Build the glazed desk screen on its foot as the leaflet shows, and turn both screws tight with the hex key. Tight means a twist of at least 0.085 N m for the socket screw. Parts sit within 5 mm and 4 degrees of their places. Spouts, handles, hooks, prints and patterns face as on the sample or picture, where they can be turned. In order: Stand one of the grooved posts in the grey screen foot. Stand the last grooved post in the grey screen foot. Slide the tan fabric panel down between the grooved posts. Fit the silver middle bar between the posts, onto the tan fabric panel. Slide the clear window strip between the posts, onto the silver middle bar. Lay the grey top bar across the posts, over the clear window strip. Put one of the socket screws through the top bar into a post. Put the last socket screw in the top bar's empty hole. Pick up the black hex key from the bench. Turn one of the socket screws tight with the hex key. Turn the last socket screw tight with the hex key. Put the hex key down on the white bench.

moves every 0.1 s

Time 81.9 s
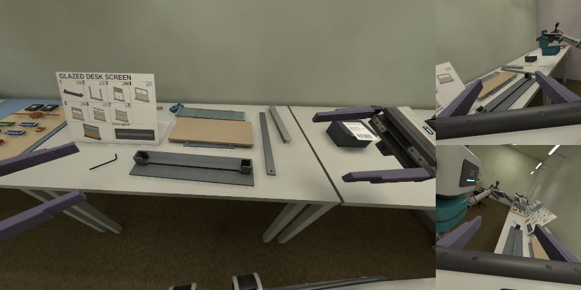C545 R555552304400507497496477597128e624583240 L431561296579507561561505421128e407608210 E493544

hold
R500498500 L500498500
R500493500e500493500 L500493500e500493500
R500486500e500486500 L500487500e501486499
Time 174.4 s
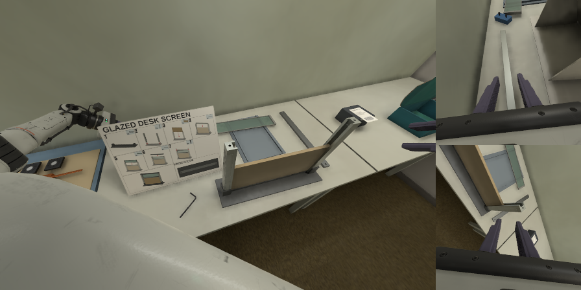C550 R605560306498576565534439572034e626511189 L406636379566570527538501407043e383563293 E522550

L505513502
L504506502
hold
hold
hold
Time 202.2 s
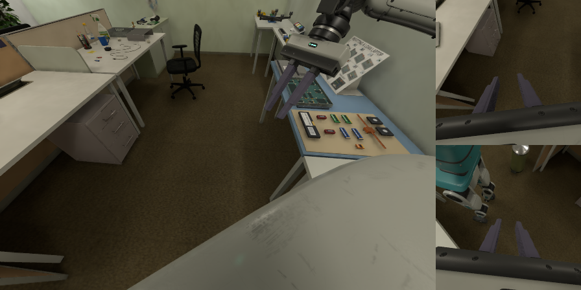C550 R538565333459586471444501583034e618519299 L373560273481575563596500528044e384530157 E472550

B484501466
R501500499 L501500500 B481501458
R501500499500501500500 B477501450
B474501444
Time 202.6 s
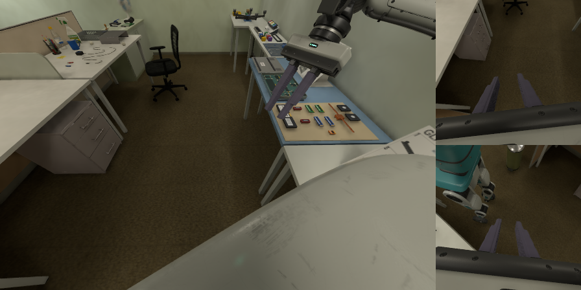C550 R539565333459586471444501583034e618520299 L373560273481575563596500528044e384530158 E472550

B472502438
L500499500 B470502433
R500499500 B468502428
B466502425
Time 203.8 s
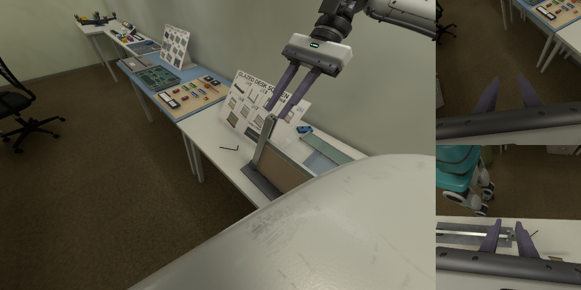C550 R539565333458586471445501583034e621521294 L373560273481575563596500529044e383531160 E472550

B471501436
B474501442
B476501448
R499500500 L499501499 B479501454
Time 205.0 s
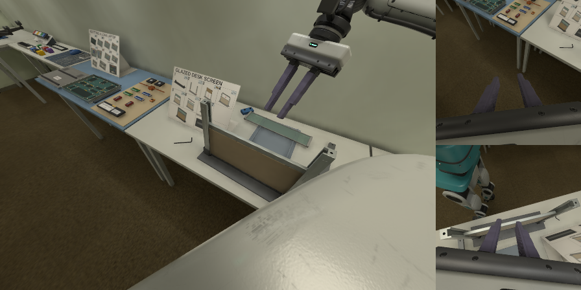C550 R538565333459586471444501583034e618520299 L373560272481575563596500528044e384530157 E472550

hold
hold
hold
hold
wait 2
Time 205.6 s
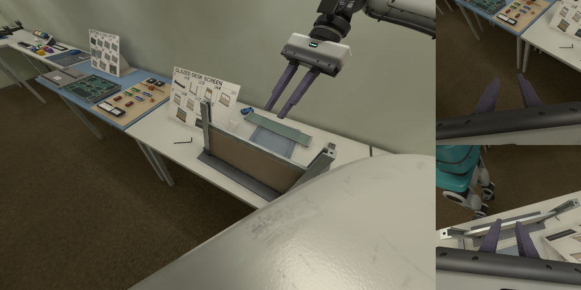C550 R538565333459586471444501583034e618520300 L373560272481575563596500528044e384530157 E472550

R504505504500503501540
R509511510500506501540
R517520518500510502540
R523527525500514503540
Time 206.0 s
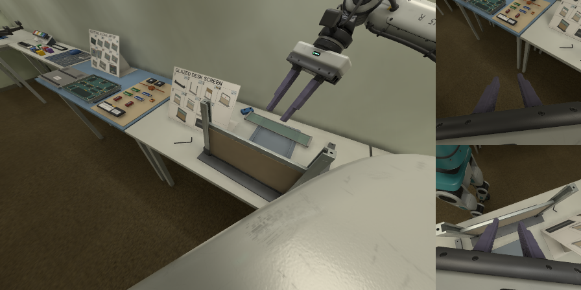C550 R543570338455585475452500588047e620528298 L373560272481575563596500528044e384530157 E472550

R527531529500517504540
R528533530501518504537
R528534531501518504500e501548487
R529533531501518503500e500534486
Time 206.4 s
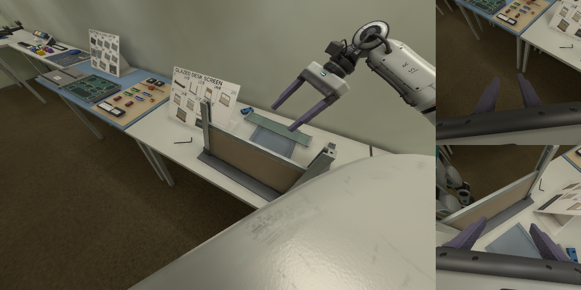C550 R556586352442581491481498598105e622552293 L373560272481575563596500528044e384530157 E472550

R530533531500519503500
R530533532500519503500
R530534532501518503500
R530533532501518503500
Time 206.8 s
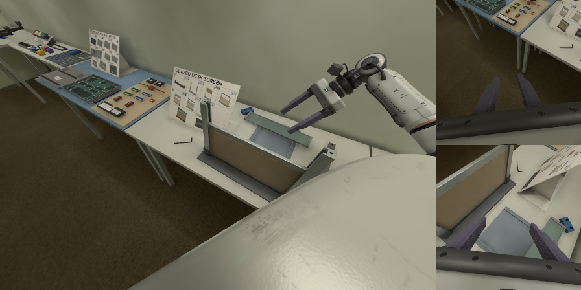C550 R568600364438578505505498600105e621563288 L373560272481575563596500528044e384530157 E472550

R530533532501518503500
R531533532501519503500
R531533532501519504500
R532532532501518504500
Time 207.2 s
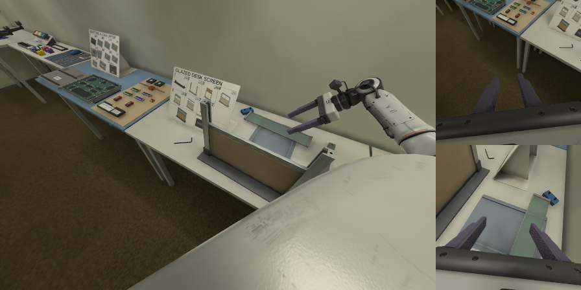C550 R583617380437574525536499593105e619569288 L373560272481575563596500528044e384530157 E472550

R531532532501518503500
R529532532501518503500
R521531528501515502500
R512527522501510501500
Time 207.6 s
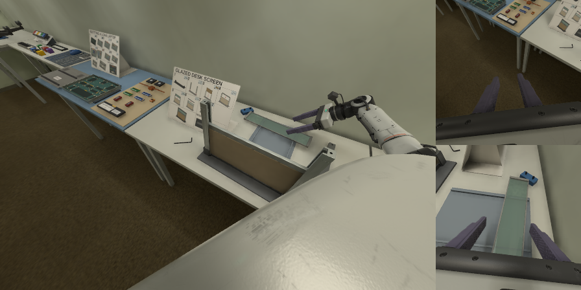C550 R593630391441571538555501583105e614573293 L373560272481575563596500528044e384530157 E472550

R504520515501506500500
R499512509
R499506504500501500500
hold
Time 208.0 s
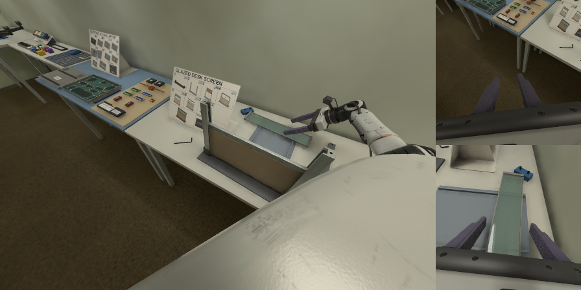C550 R594636395442570542560501580105e610575297 L373560272481575563596500528044e384530157 E472550

hold
hold
R500499500
R500500500
R498503501
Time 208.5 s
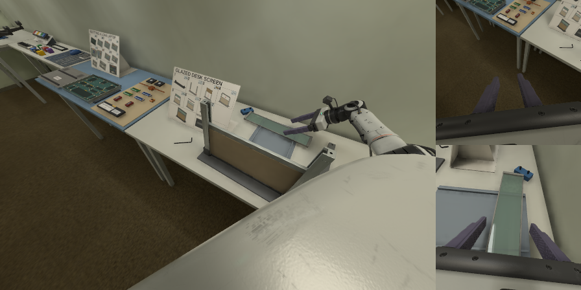C550 R594636395443570542560501580105e610575296 L373560272481575563596500528044e384530157 E472550

R496507502
R493511504
R491514505501501499500
R491515505
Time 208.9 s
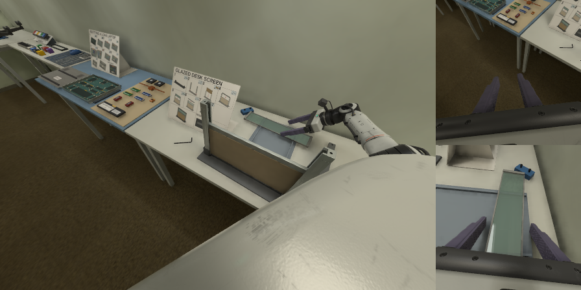C550 R591640397443571542560500580105e607577298 L373560272481575563596500528044e384530157 E472550

R492513505
R495508504
R497505502
hold
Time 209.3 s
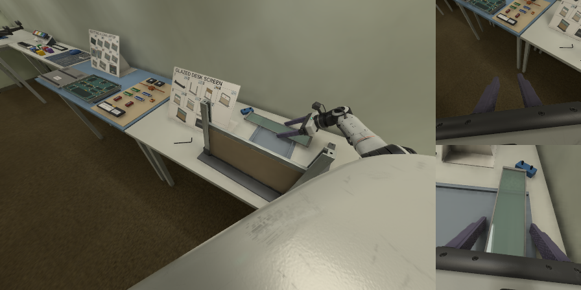C550 R588644398443571543560500580105e604579300 L373560272481575563596500528044e384530157 E472550

hold
R500500500500500500460
R500500500500500500460
R500500500500500500460
R500500500500500500460
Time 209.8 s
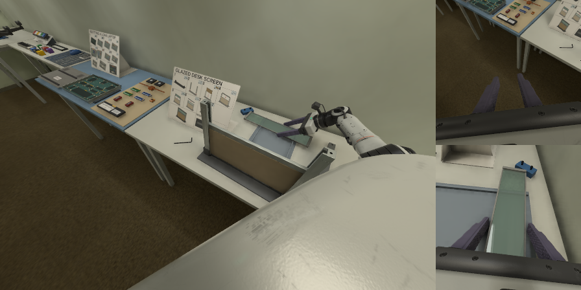C550 R588645398443571543560500580085e604579300 L373560272481575563596500528044e384530157 E472550

R500500500500500500460
R500500500500500500490
R500500500500500500490
R500500500500500500490
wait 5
R501494500
R501487500
